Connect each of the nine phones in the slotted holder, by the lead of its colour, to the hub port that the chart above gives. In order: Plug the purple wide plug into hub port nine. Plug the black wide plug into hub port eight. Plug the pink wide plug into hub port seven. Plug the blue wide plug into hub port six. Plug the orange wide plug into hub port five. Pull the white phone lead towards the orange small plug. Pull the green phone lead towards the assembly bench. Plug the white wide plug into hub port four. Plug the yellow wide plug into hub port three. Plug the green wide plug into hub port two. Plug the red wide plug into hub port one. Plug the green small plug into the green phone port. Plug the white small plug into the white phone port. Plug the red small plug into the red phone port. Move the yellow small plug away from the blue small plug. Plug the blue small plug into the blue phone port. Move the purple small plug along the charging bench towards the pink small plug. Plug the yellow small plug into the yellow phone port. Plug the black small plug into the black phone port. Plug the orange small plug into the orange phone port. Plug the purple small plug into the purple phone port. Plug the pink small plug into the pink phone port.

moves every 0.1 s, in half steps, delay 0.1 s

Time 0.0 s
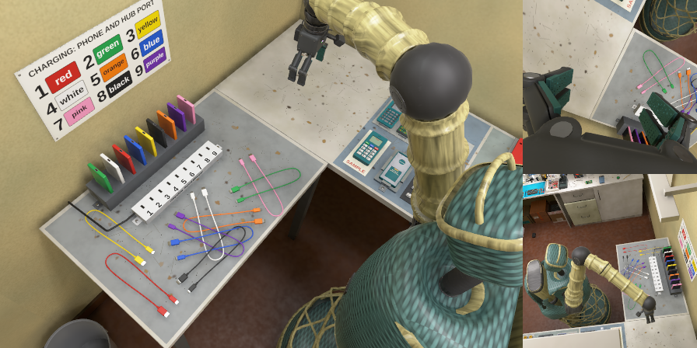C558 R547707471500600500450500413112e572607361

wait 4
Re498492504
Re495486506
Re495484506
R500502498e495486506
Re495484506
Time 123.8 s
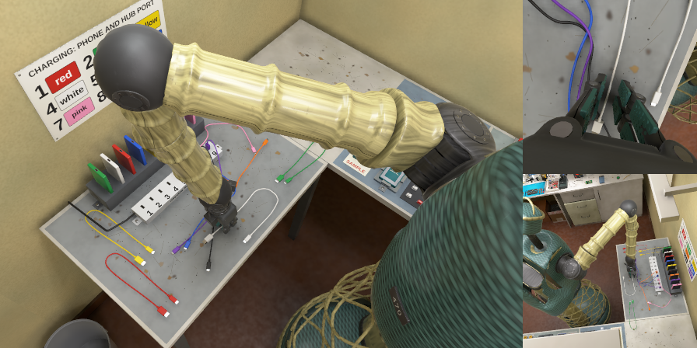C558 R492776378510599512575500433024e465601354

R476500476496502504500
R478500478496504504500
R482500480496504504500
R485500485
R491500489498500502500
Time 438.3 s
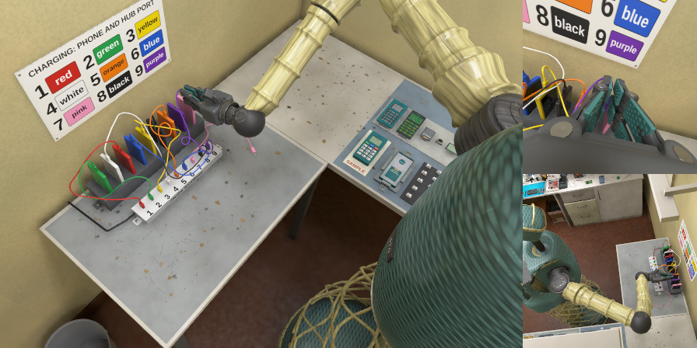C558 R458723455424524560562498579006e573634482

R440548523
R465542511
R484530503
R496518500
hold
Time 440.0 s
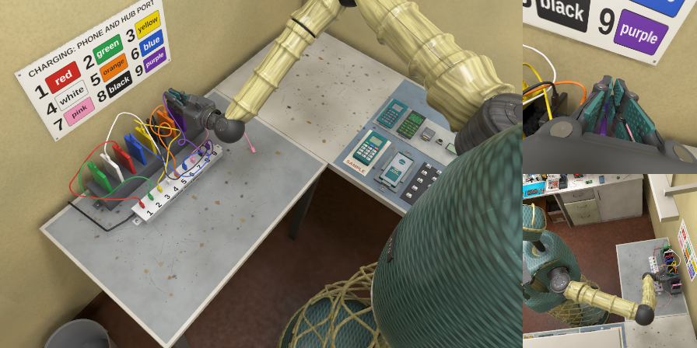C558 R449733459423521560562500579006e565640479

hold
R498498498
R498498498
hold
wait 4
R512500499
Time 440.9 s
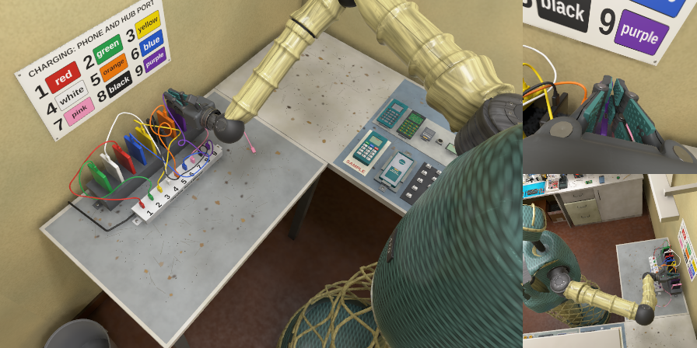C558 R449733459423521560562500579006e565640479

R520500500
R514500501
R502504502
R496506502
R496506502
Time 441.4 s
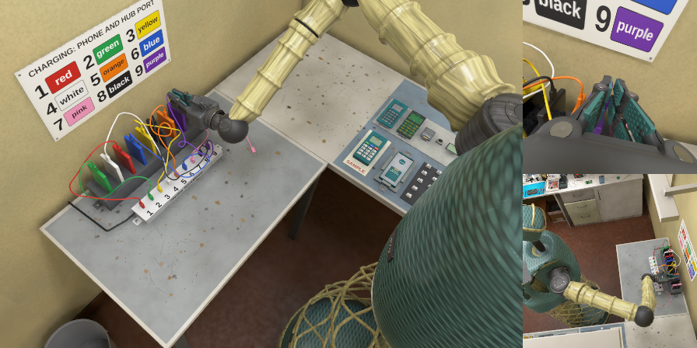C558 R452734459423521560562500579006e566641480

R498506504
R500506504
hold
hold
hold
R498508502
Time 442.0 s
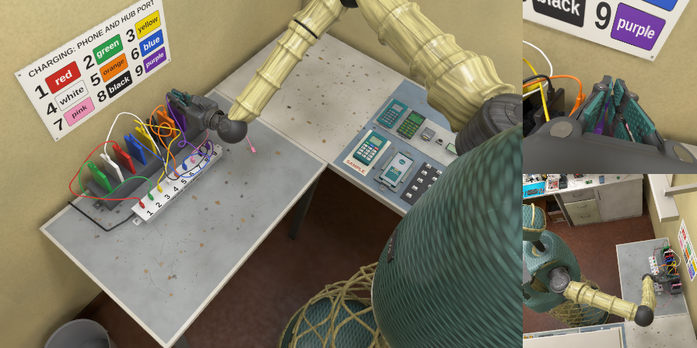C558 R451734460423521560562500579006e566641480

R498510504
hold
R500506500
hold
hold
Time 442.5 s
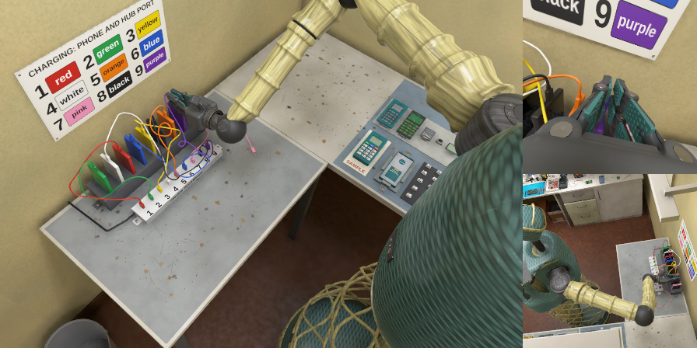C558 R451735461423521560562500579006e566642479

R500508500
R500510502
hold
hold
R502504500
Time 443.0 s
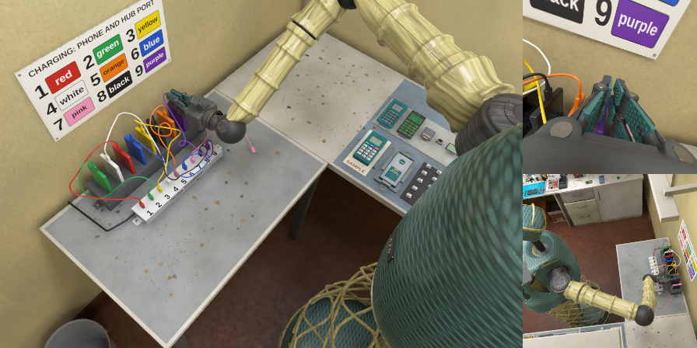C558 R450736461423521560562500579006e565642479

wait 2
R504494498
R510480497
R527464486
R545458472
R572468458
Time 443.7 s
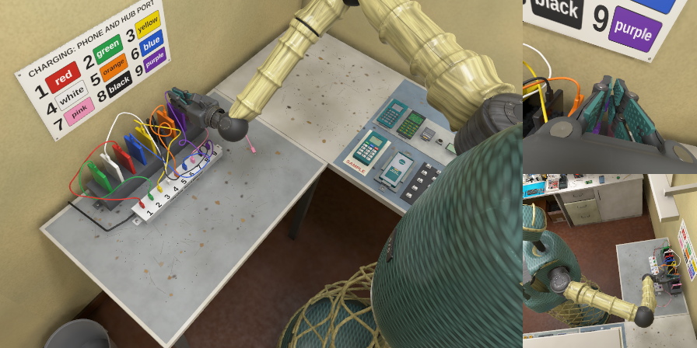C558 R454731459423521560562500579006e571639481

R591486446502498498500
R599506443500494496500
R595518442495488493500
R581526451485474489500
R568530460475462484500
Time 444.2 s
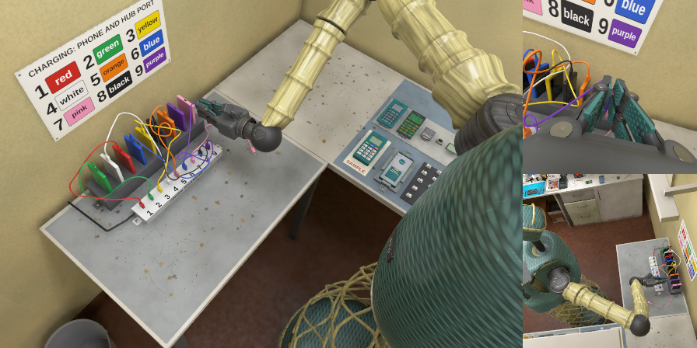C558 R478730444420527554556500583006e586638487

R557532465468458481500
R549536466464460479500
R544544462460468472500
R544552458461478464500
R536556455470494457500
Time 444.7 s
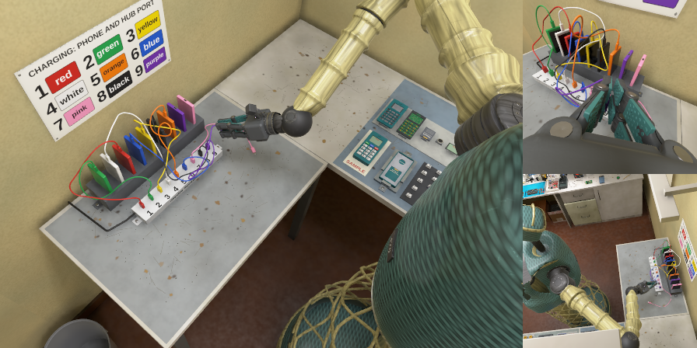C558 R492740434417554514529521593006e610634491

R530556456480506452500
R520554460490514449500e387454478
R517552461499518448500e380476471
R517558461505518446500e371492464
R516564459509516449500e354492453
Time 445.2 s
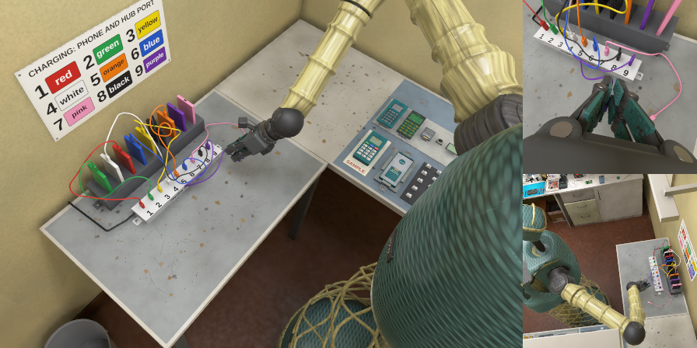C558 R499755424449585512547516587006e583626485

R511568463507510462500
R511570469506506478500
R510558481
R507538493
R502522498
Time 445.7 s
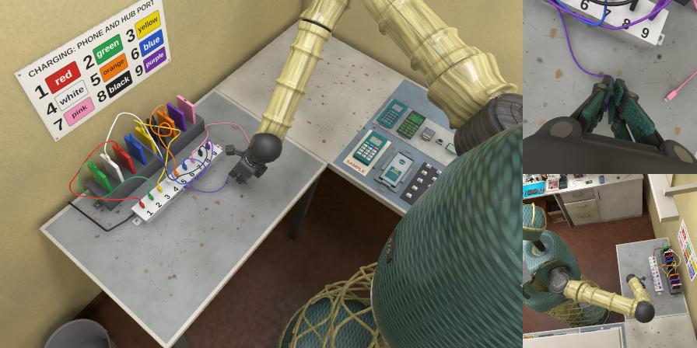C558 R502772417471594519555500584006e563632478

R498514498
R498510498500500498500
R500506500
hold
R502500500
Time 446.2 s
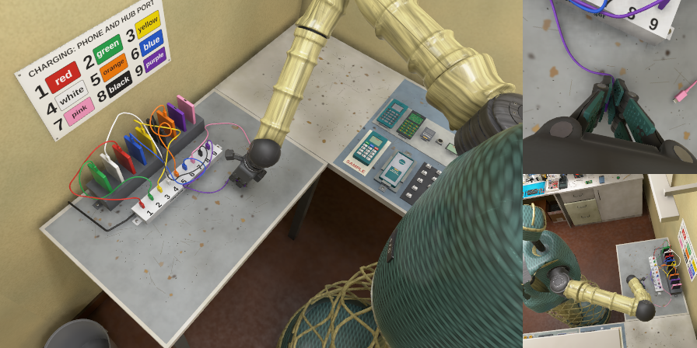C558 R502775416472594519555499584006e561634477

hold
hold
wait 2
R500500500500500500509
hold
hold
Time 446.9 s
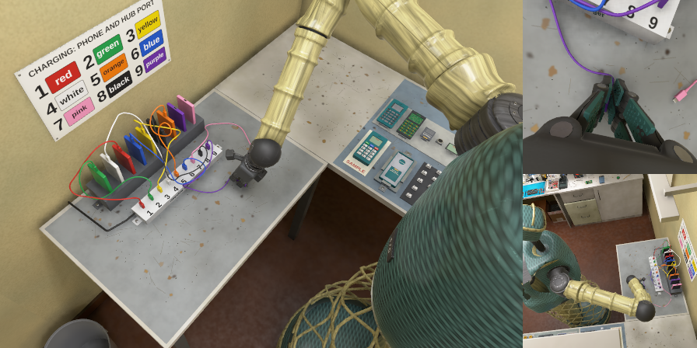C558 R502775417472594519554499584014e561634477

hold
R498496498
R498490498
R500482498
R500474498
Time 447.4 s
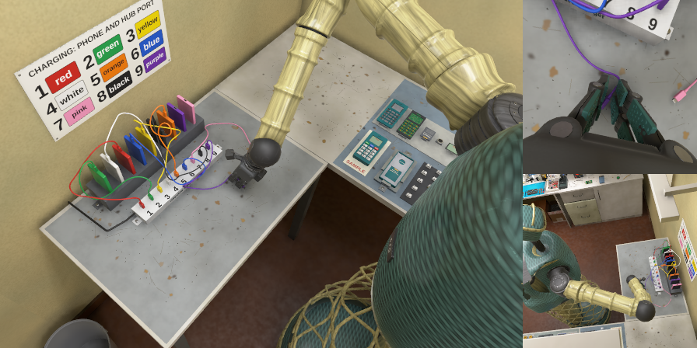C558 R502774416472594519554500584015e562632477

R500470500500500500536
R500474500
R500482498
hold
hold
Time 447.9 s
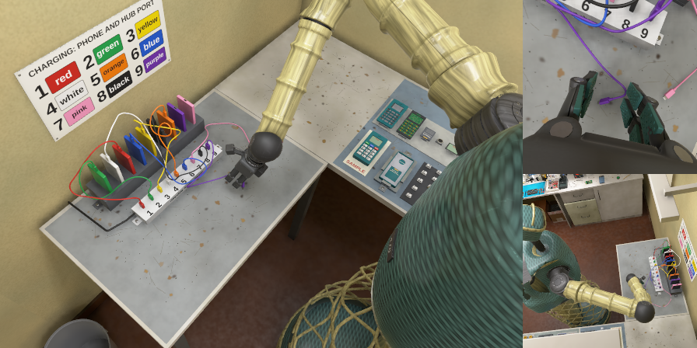C558 R502768416472594519554500584051e564628478

R502500500
hold
hold
hold
hold
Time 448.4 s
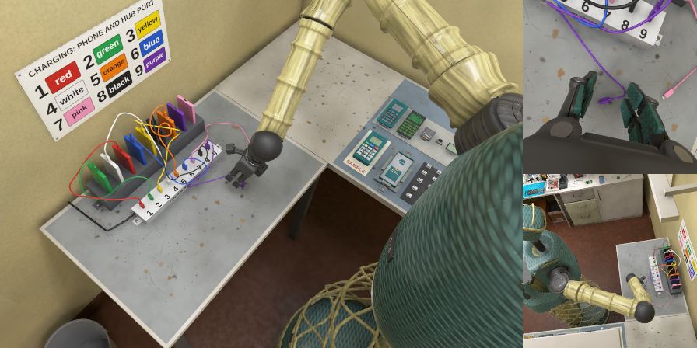C558 R503768417472594519554500584051e564628478

hold
R498500498
hold
hold
hold
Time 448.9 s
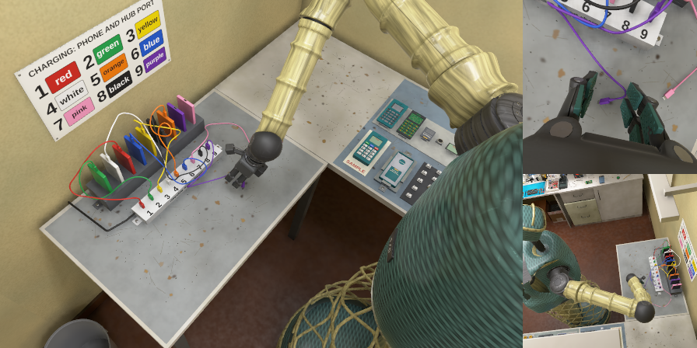C558 R502768416472594519554500584051e564629478

R500488498
R498478498500504500500
R496476498500516496500
R496482498501530488500
R494488499504544482500
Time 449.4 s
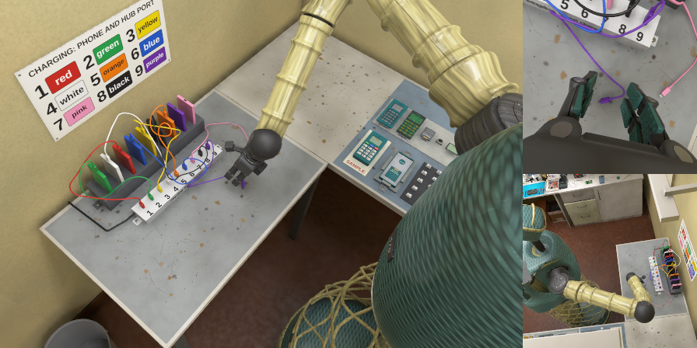C558 R502764416476595521561498579051e562626477

R494494499506554480500
R496498498510558481500
R496498498514558481500
R496498496518556481500
R497498494520556482500
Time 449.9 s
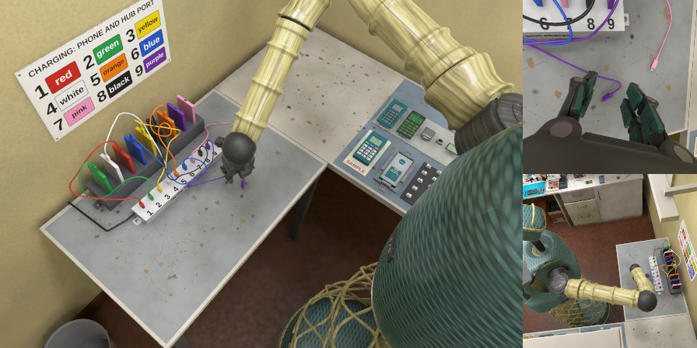C558 R501762416506594534590480539051e546627468

R495498492523556484500
R497498492525554486500
R497498492525546490500
R499502494521536494500
R498512496512522497500
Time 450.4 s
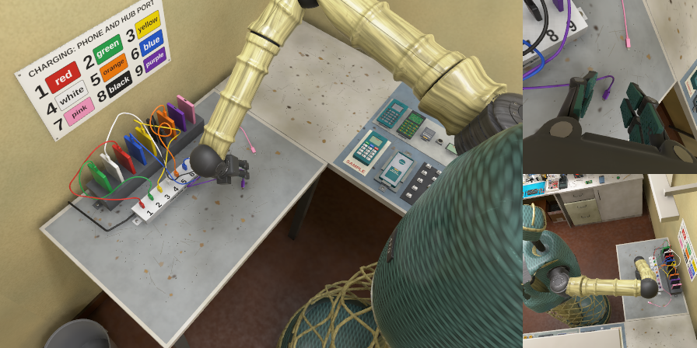C558 R500762414536583542593466487051e532631457

R498516498506508501500
R500512500
hold
R500500500500500500500
hold
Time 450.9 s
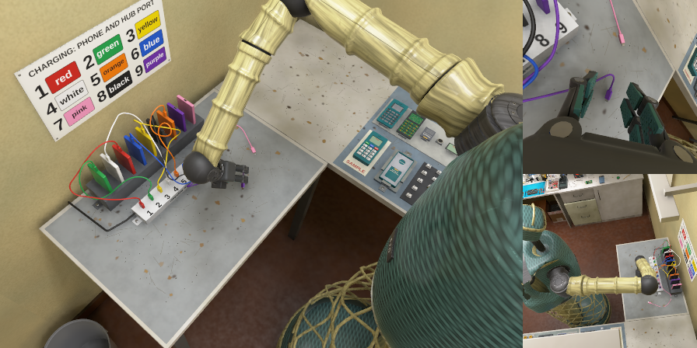C558 R499765414540581543592466480051e530633456

hold
hold
hold
hold
hold
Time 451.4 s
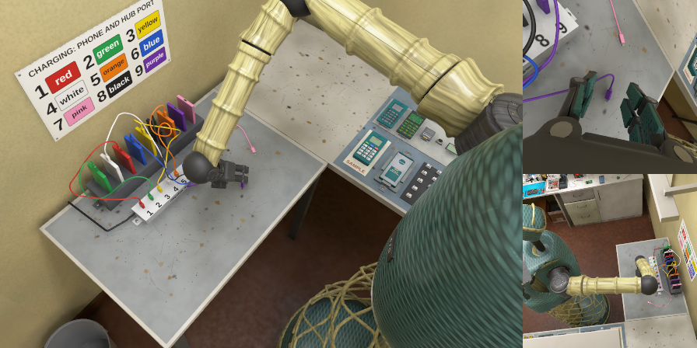C558 R499765414540581543592466480051e530633456

hold
R502502500500500500470
R506504501502500500500
R508506501506498499500
R506506501510496497500
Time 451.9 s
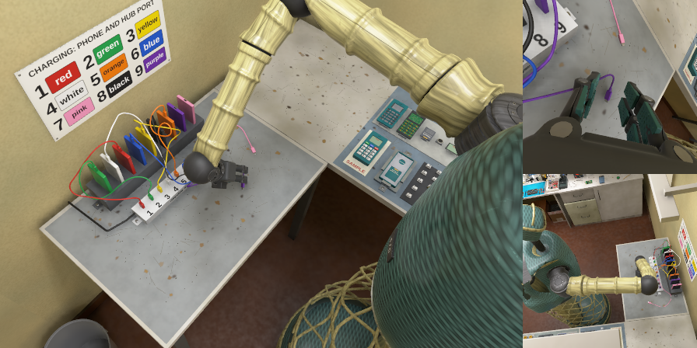C558 R500765414540580544592466479022e530634455

R506506499516494497500
R506508499520494496500
R506508499520494496500
R504506498520492496500
R504506498520492496500
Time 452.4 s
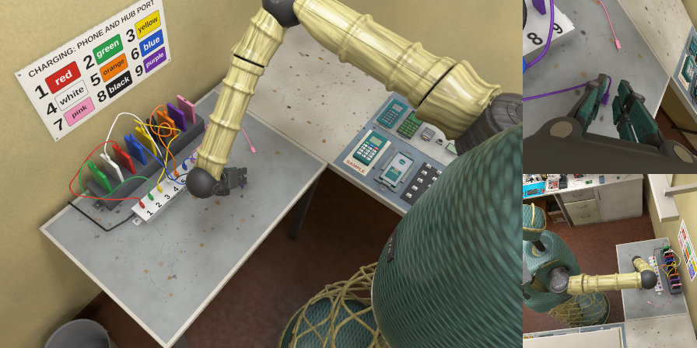C558 R502768414540571559592466479021e521636446

R504508496520492496500
R504510496520494496500
R506510499518494496500
R506512503512496497500
R508514505
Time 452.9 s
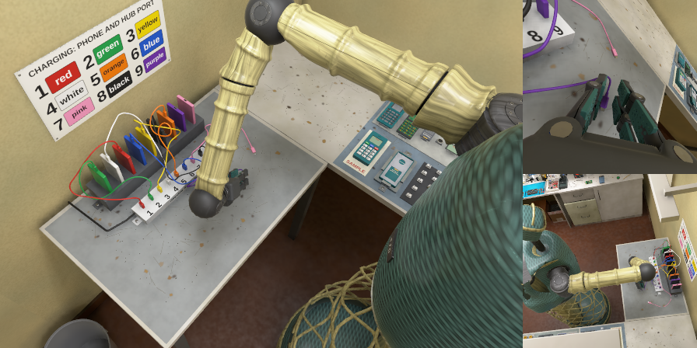C558 R503770414538557573592466479021e514640436

R508514505
R506508505
hold
R500500500
hold
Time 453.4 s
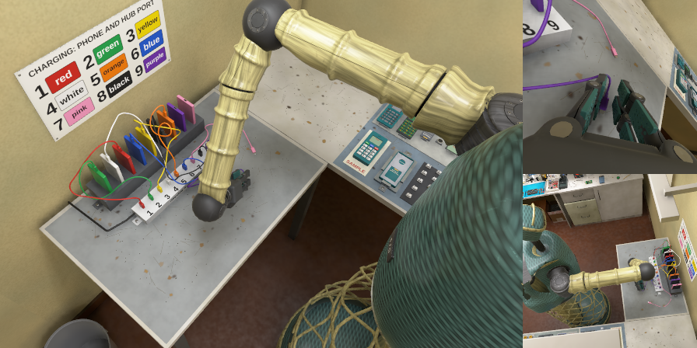C558 R505773415538557573592466479021e514642437

hold
R498502500500500500488
R498504498
hold
hold
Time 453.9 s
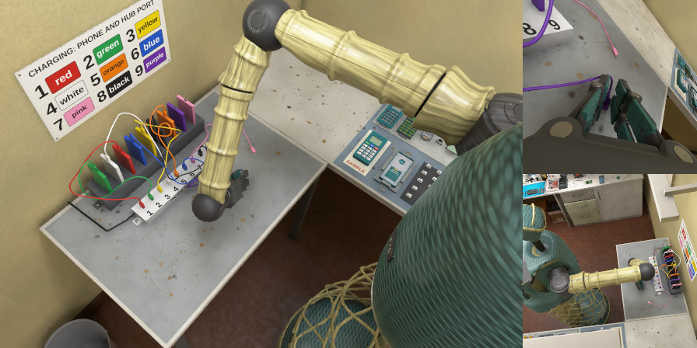C558 R504773415538556573592466479013e513642436

hold
R500500500490500505500
R502500502479498512500
R503500506472498518500
R505502508466500519500
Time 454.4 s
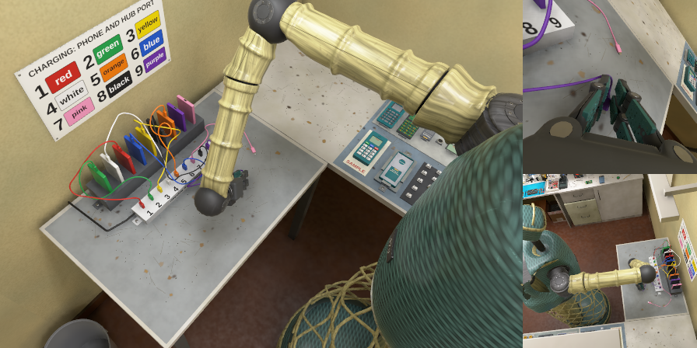C558 R505773416532568566594471484013e519639444

R505502508462500521500e579480587
R505504508460498523500
R505506508462498523500
R505508507464498521500
R505508507466500519500
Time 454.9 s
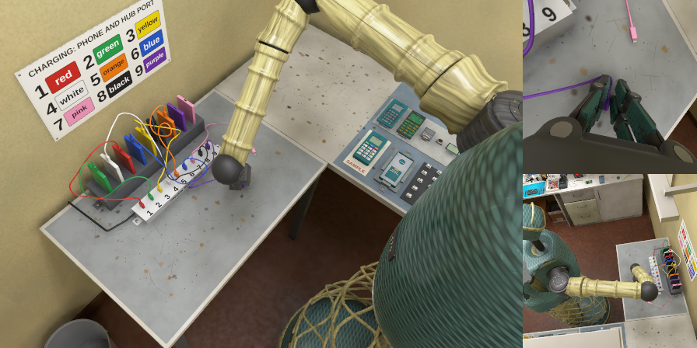C558 R506775418516591538599486492013e542634465

R505508507468500517500
R503506506473498516500
R502508504477498514500
R502510504483500511500
R502510504487500507500
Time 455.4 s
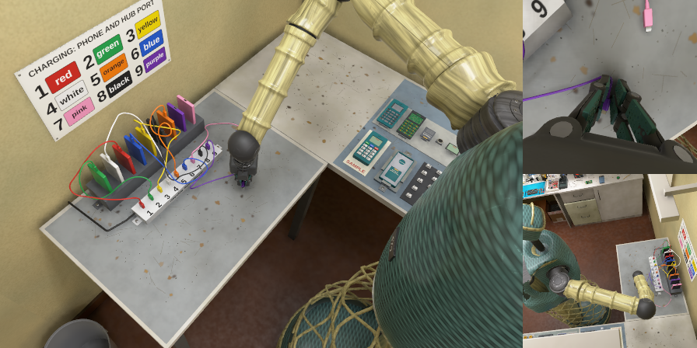C558 R507776419502599515600499494013e561635477

R500512502
hold
hold
hold
hold
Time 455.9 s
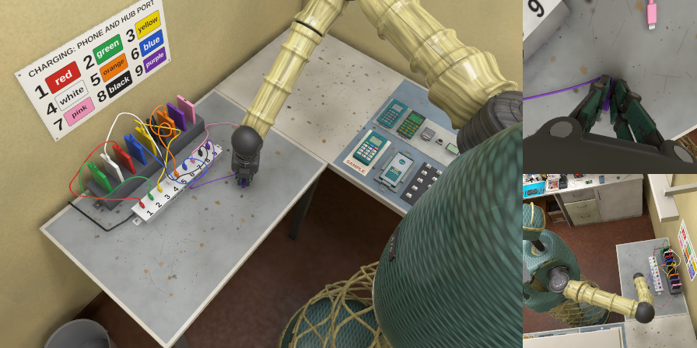C558 R507776419501599512600500495013e563635478

R502510500
R504510500
R506512501
R508512501
R510512501
R510510501
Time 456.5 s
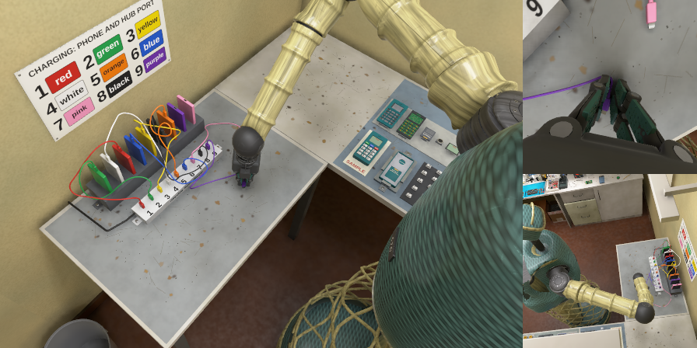C558 R507777419500599511600501495012e564636478

R512510501
hold
R508508501
R504506500
hold
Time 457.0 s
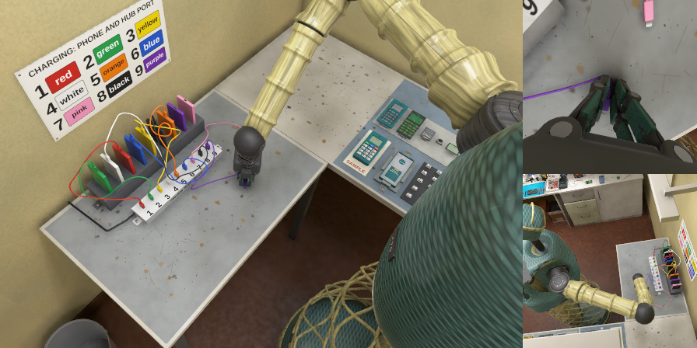C558 R508777419500599511600500494012e564636479

hold
R506508501
R506510501
R508514501
R510514501
R512516501
R512514501
R512510501
R508506501
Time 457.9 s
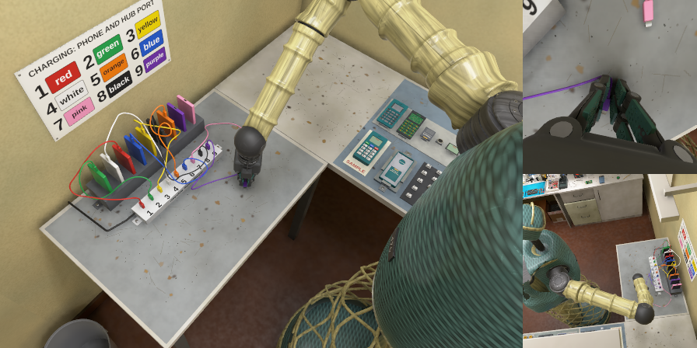C558 R508777419500599511600501494012e565636479

hold
R504504500
hold
R502504500
R502504500504500498500
R502502498514500497500
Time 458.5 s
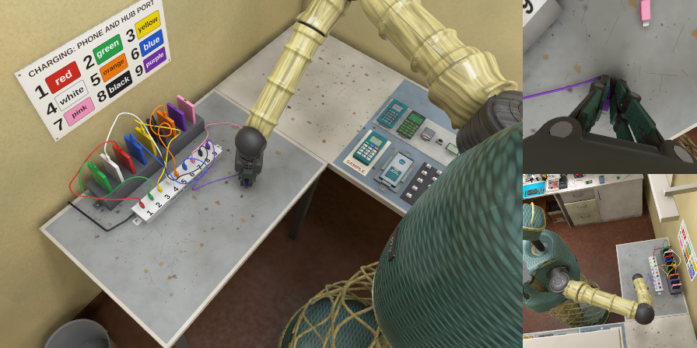C558 R509777419500599512600500494012e564636479

R505500494526500496500
R505500490534500497500
R505500490538500497500
R505500490538500499500
R505500490536500499500
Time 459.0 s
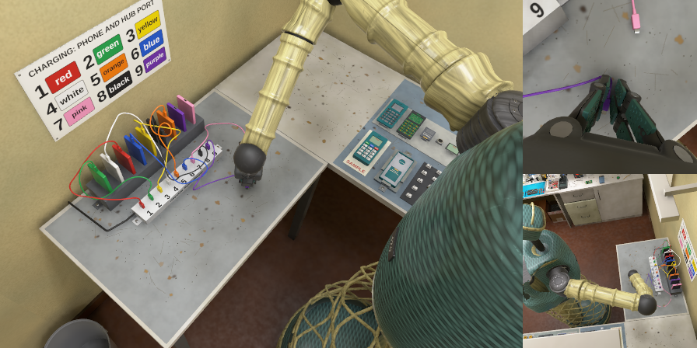C558 R510775418502593538600500495012e547636469

R505502490532500499500
R505502492524500498500e464534471
R504504496502502498500e523536516
R506506505482502500500e560516545
R509508511470500501500
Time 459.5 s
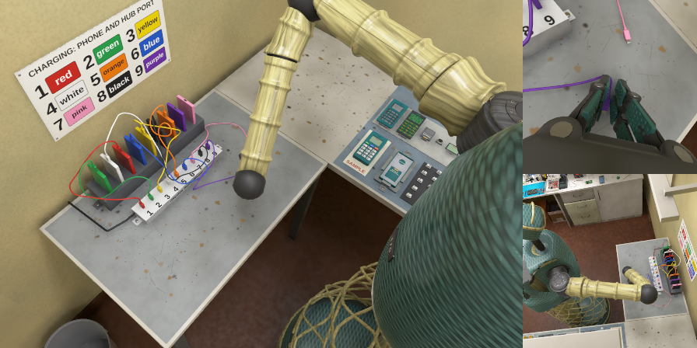C558 R511775416503585552600500495012e545642467

R509510511464500501500
R505510510462500501500
R505510510464500501500
R507510511466500501500
R507510509470500503500
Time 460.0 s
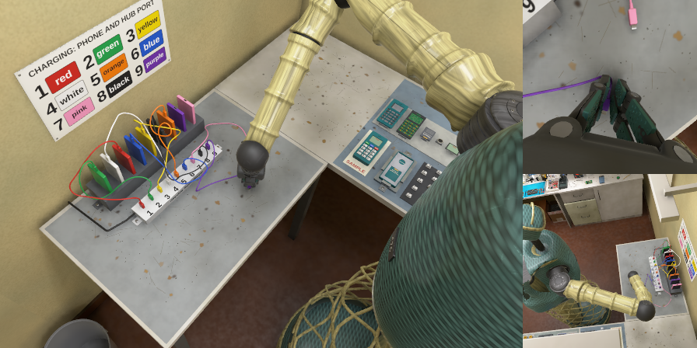C558 R512776418502598521600499495012e566639479

R507510507478500502500
R506508505486500501500
R504504500500500498500
R502500498512500497500
R498500498510500499500
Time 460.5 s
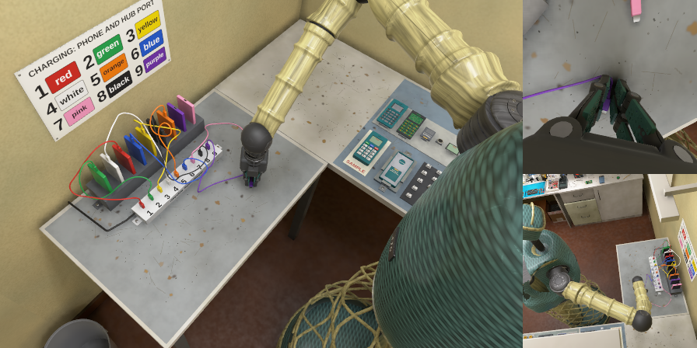C558 R513777419501600509600500495012e571639482

hold
hold
R500490500502500500494
R498476500502498500494
R493454505500496502494
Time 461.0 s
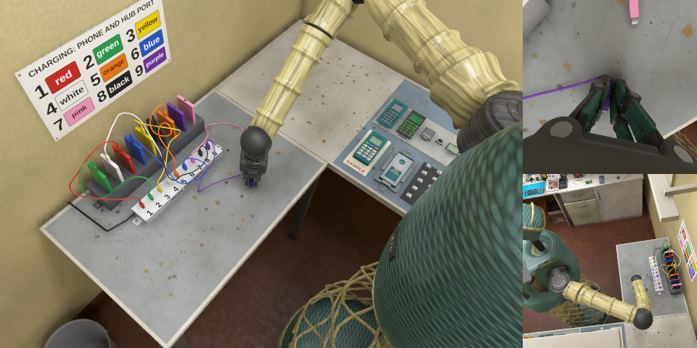C558 R513775419501599512600500495012e571638482

R489436515497492506500
R486428525492480521500
R485434531489470537500
R487444531488466547500
R485454529489466551500
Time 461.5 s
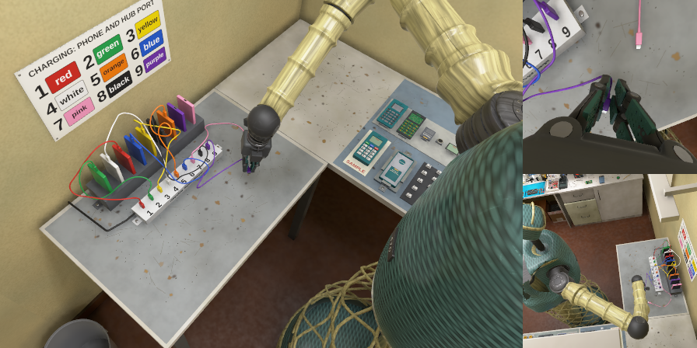C558 R509759425480598505597520511012e596631489

R481458528491466553500
R481460528491464553500
R483462531493464552500
R481462534493462552500
R477464536492462547500
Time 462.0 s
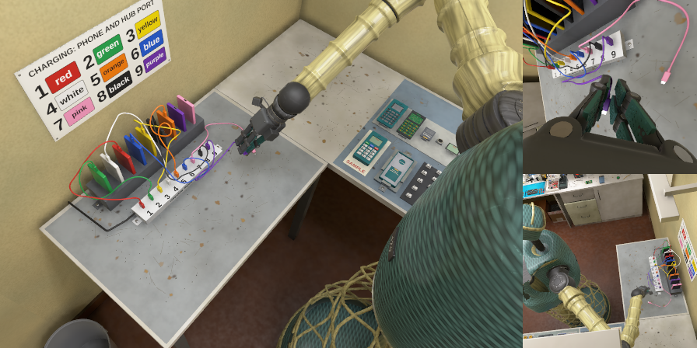C558 R504747433439577484569562536012e629637491

R473464534492460543500
R467466533492460541500
R467470533491460539500e468476503
R469474529491458537500e452492502
R471478528491456537500e442500503
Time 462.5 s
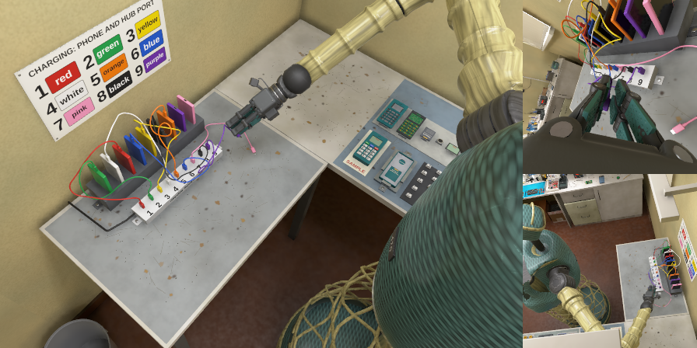C558 R496738442425547453523585548012e626632491

R468478525491458537500
R466478523492458539500
R462478519496460544500
R460476519500464548500
R460476521505470553500
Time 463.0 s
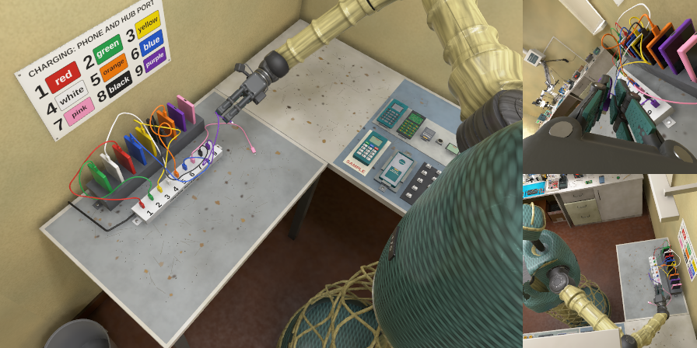C558 R488732450438517424471586542012e605636490

R458476522511476553500
R452478522519484554500
R448478520527492555500
R444480517531498553500
R438484517531500553500e467524491
